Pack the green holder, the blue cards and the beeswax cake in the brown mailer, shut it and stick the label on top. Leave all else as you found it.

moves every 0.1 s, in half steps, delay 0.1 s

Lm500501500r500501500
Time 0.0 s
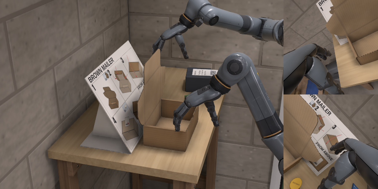C525 R527643635499600500400499506096t517487622i529606624m506607625r482607621e628629671 L541661529500600500600500495096t517513622i529394623m506393625r482393621e613683501

R496506514498502499500t500506502i499494501m500494500r501494500 L496506515501504502500t500495502i499506501m500506500r501506500e498502485
R491518535496506499500t500511502i499489501m500488500r501488500 L492514539504512507500t500489502i499511501m500512500r501512500e498504468
R485530558495508497500t500512501i499493501m500488500r501488500 L490520563505522512500i499511501m500512500r501512500e499504465
R482536576495508497500t500505500i500495500m500495500r500496500 L488524586507528514500i500505500m500505500r500505500e487502455
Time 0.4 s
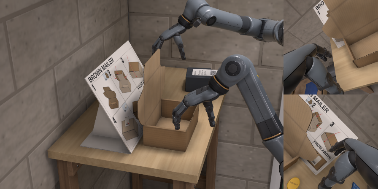C525 R526646641501600497400501509083t517497624i528596625m506597625r483596621e629631671 L539663537495600503599506486083t517503624i528405625m506404625r483404621e612683496

R479540588t500503500i500497500m500497500r500498500 L490524601507532512500t500497500i500505500m500505500r500505500e461494444
R480542592500502500500t500504501i500495500m500498500r500499500 L495520606506536510500t500497500e440484445
R480540592t500514501i499492501m500495500 L499516607504538509500t500497500e427472456
R480542592t500503500i500498500m500499500 L503514608502538507500t500501500m500501500e416462466
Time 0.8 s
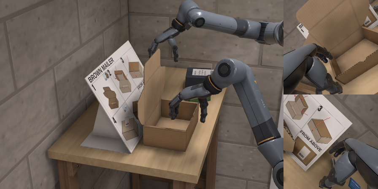C525 R521655661501600496401502511072t517504625i528591625m506593625r483594621e631634670 L537667560488599508591514462074t517499624i528409625m506408625r483409621e600680486

R480542592500502500500t500509500i500495500m500497500 L507510609503538505500t500491501i500506501m500503500e413456484
R478544591t500492499i500504499m500502500 L507506609501538502500t500499500i500499500m500501500e427460512
R479546590t500493499 L507504609502538501500t500495500i500503500m500502500e428454523
R481546590 L511502610501538498500t500485500i499508500m500505500e421442527
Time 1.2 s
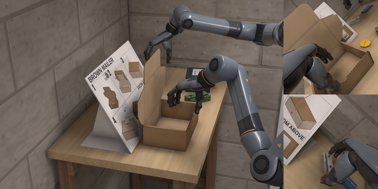C525 R516665681502600495401502512073t517503624i528591625m506593625r483594621e627635669 L539669583488599511577516438069t517496624i527411625m506410625r483409621e583671487

R481548590499502502500 L511504608500538494500t500501500i500500499m500499500e423432536
R479548590498504501500 L511504608499536487500t500505499i500495500e424422544
R479548590498506501500 L513504609498534485500e428410556
R480544592499510502500 L515506609494530484500e450418574
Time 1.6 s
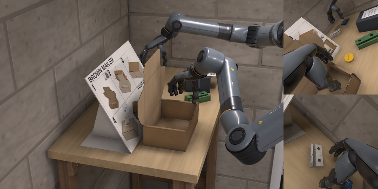C525 R512675700501600493401502514077t517500624i528593624m506594625r483594621e618637667 L541671606499600510559508419070t517496624i528410625m506410625r483409621e567654496

R484540593499514502500 L519510608491524485500e479438596
R490532595501518504500 L528512608490520489500e500448603
R497534584502520507500 L532518609491520494500e504432604
R499538568503520505500 L533524606491518496500e510416604
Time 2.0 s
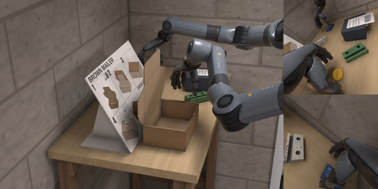C525 R509683719497600492404500526077t517500624i528593624m506594625r483594621e604635663 L547674629509600501545497411072t517497624i528409625m506409625r483409621e564640518

R501542546503514503500 L528530592492512498500e524426599
R499540520503508503500 L519528563496508499500e529456572
R500528506 L509516529
hold
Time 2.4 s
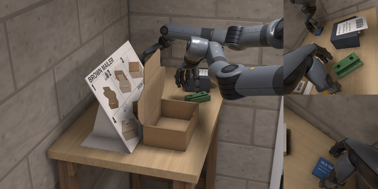C525 R509692726495600493406498533077t517500623i528593624m506594625r483594621e598635660 L551680643511599495538491408072t517497624i528409625m506409625r483409621e569629533

hold
R499498498
hold
hold
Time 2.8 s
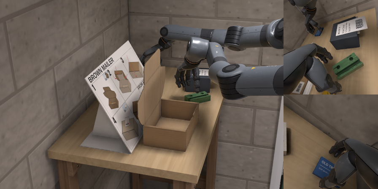C525 R509692725495600493406497533077t517500623i528593624m506594625r483594621e597635660 L551680643510599496539492408072t517497624i528409625m506409625r483409621e569629533

hold
L503504503504500501500
L508512508510500503500e496504493
L513518514514498504500e492500490
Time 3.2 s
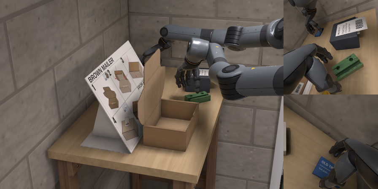C525 R509692725495600493406497533077t517500623i528593624m506594625r483594621e597635660 L551681644509600499539495408072t517497624i528409625m506409625r483409621e568630532

L513522514515498506500e490498489
L513522514515498504500e492498490
L513522514515498504500t500499500i500501500m500501500r500501500e495500495
L510522511512500503500t500496500i500501500e499500498
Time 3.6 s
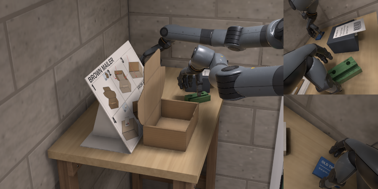C525 R509692726495600493406498533077t517500623i528593624m506594625r483594621e598635660 L554686648506599510540507409072t517497624i528409625m506409625r483409621e567629530

L507524506508500502500t500492500i500503500m500502500r500503500e500502500
L503526503t500498500m500503500r500503500e502500499
L502526501t500497500i500501500m500502500r500504500e504500501
L501524498t500501500m500502500r500502500e503500505
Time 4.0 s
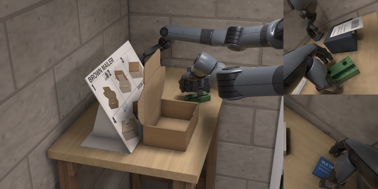C525 R509692726495600493406497533077t517500623i528593624m506594625r483594621e598635660 L555691649505599513540510409064t517492624i527412625m506412625r484412621e567629531

L500520500t500498500e503496503
L500510500t500493500i500503500m500502500r500501500
Lt500501500
hold
